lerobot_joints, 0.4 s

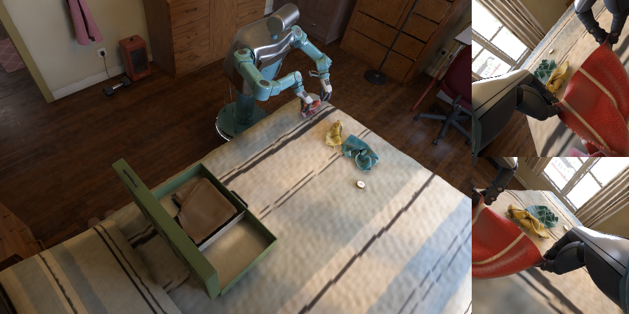R joints 113 28 -101 123 45 -84 97, 543 -58 145, 10 1 -99, 99 6 10, 0, tips 14 35 126, 21 50 126, 3 50 125. L joints 65 35 -46 125 34 -90 43, 556 121 143, 10 -3 -99, -95 30 -11, 0, tips 15 -33 125, 21 -49 125, 5 -48 125. Torso joints 121. Base. Camera 1193 -1385 1409, -41 46 -79, 68 73 7
{"right_j1.pos": 112.5, "right_j2.pos": 27.9, "right_j3.pos": -100.6, "right_j4.pos": 122.6, "right_j5.pos": 44.9, "right_j6.pos": -83.8, "right_j7.pos": 97.4, "right_grip.pos": 0, "right_thumb_x.pos": 14.5, "right_thumb_y.pos": 35.3, "right_thumb_z.pos": 125.7, "right_index_x.pos": 21.2, "right_index_y.pos": 49.9, "right_index_z.pos": 125.5, "right_middle_x.pos": 3.4, "right_middle_y.pos": 50.2, "right_middle_z.pos": 125.3, "left_j1.pos": 64.6, "left_j2.pos": 34.9, "left_j3.pos": -45.9, "left_j4.pos": 125.4, "left_j5.pos": 34.1, "left_j6.pos": -90.4, "left_j7.pos": 43.1, "left_grip.pos": 0, "left_thumb_x.pos": 15.3, "left_thumb_y.pos": -33.1, "left_thumb_z.pos": 124.6, "left_index_x.pos": 21.4, "left_index_y.pos": -48.7, "left_index_z.pos": 125.1, "left_middle_x.pos": 4.8, "left_middle_y.pos": -47.8, "left_middle_z.pos": 124.6, "t1.pos": 121.3, "forward.pos": 0.0, "left.pos": 0.0, "turn_left.pos": 0.0}

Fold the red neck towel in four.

{"right_j1.pos": 119.3, "right_j2.pos": 33.9, "right_j3.pos": -97.6, "right_j4.pos": 127.8, "right_j5.pos": 48.3, "right_j6.pos": -83.4, "right_j7.pos": 93.2, "right_grip.pos": 0, "right_thumb_x.pos": 16.9, "right_thumb_y.pos": 54.1, "right_thumb_z.pos": 119.7, "right_index_x.pos": 19.8, "right_index_y.pos": 38.3, "right_index_z.pos": 120.9, "right_middle_x.pos": 4.1, "right_middle_y.pos": 46.1, "right_middle_z.pos": 123.4, "left_j1.pos": 71.4, "left_j2.pos": 30.5, "left_j3.pos": -44.6, "left_j4.pos": 128.7, "left_j5.pos": 34.3, "left_j6.pos": -98.2, "left_j7.pos": 46.4, "left_grip.pos": 0, "left_thumb_x.pos": 16.2, "left_thumb_y.pos": -47.7, "left_thumb_z.pos": 120.6, "left_index_x.pos": 19.9, "left_index_y.pos": -38.4, "left_index_z.pos": 120.7, "left_middle_x.pos": 4.2, "left_middle_y.pos": -44.5, "left_middle_z.pos": 123.2, "t1.pos": 120.9, "forward.pos": 0.0, "left.pos": -0.1, "turn_left.pos": 0.0}
